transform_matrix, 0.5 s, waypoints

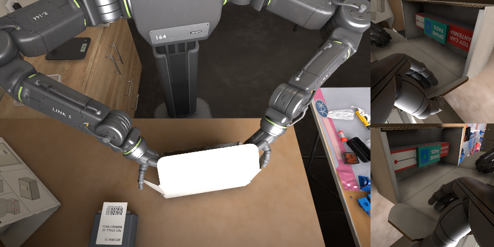R 558 -143 996, 73 -14 -67, -10 95 -31, 60, tips 11 -4 104, 18 69 106, 3 68 105, -10 69 102, -22 69 92. L 564 153 997, 73 13 -67, 11 95 30, 22, tips 13 -27 102, 18 -59 104, 3 -64 104, -10 -67 102, -22 -68 92. Base. Camera 677 -62 1560, -45 5 -89, 17 98 -3
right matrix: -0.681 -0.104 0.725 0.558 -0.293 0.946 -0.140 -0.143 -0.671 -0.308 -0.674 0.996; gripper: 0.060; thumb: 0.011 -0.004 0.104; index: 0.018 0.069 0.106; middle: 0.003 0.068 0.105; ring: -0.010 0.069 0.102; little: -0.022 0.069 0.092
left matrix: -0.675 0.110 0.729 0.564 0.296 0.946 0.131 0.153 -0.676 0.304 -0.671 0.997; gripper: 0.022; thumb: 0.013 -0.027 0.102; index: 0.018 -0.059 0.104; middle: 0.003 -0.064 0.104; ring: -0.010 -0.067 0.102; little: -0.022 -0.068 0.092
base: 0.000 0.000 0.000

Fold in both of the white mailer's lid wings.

right matrix: -0.715 0.087 0.693 0.555 -0.077 0.976 -0.202 -0.135 -0.695 -0.197 -0.692 0.991; gripper: 0.038; thumb: 0.013 -0.001 0.105; index: 0.018 0.058 0.106; middle: 0.003 0.058 0.105; ring: -0.010 0.060 0.102; little: -0.023 0.060 0.091
left matrix: -0.714 -0.070 0.697 0.558 0.090 0.978 0.190 0.144 -0.695 0.199 -0.692 0.991; gripper: 0.010; thumb: 0.014 -0.032 0.102; index: 0.018 -0.053 0.104; middle: 0.003 -0.055 0.104; ring: -0.010 -0.053 0.102; little: -0.023 -0.055 0.092
